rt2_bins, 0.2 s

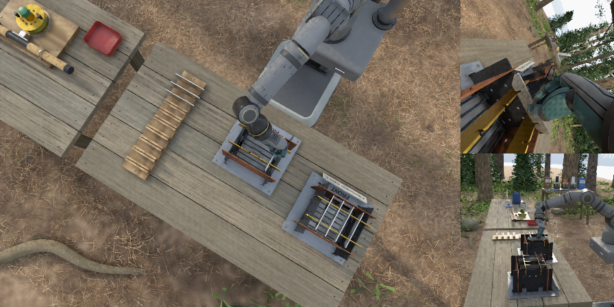R 593 51 951, 29 18 -94, -14 98 15, 0, tips 13 35 103, 17 43 105, 3 43 105. Base. Camera 791 -4 1919, -12 -7 -99, -51 86 0

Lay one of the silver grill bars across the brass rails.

0 129 128 124 128 128 128 255 128 128 128 128 128 128 128 128 128 128 128 128
